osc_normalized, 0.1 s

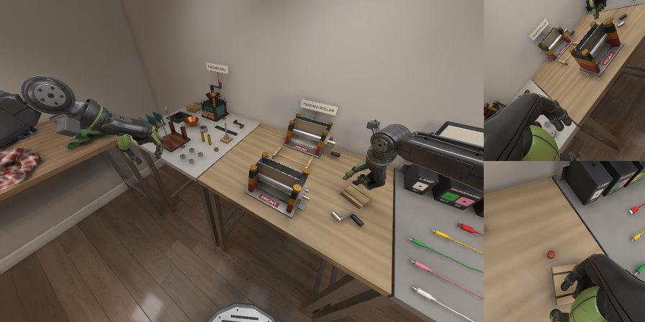R 552 -370 76, 18 42 -89, -1 -90 -43, 17, tips 15 24 124, 15 70 125, 6 43 74, -10 40 66, -21 39 60. L 452 307 232, 0 0 -100, -64 77 0, 36, tips 15 -21 125, 24 -72 125, 6 -73 126, -10 -41 66, -21 -39 60. Base. Camera 106 7 549, 74 6 -67, 8 -100 0

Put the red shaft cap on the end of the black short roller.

[0.050, -0.068, -0.021, -0.101, 0.042, 0.009, 0.64, 0.000, 0.000, 0.000, 0.000, 0.000, 0.000, 0.000, 0.000, 0.000, 0.000, 0.000, 0.000, 0.000, 0.000, 0.000, 0.000, 0.000, 0.000, 0.000, 0.000, 0.000, 0.24, 0.000, 0.000, 0.000, 0.000, 0.000, 0.000, 0.000, 0.000, 0.000, 0.000, 0.000, 0.000, 0.000, 0.000, 0.000, 0.000, 0.000, 0.000]
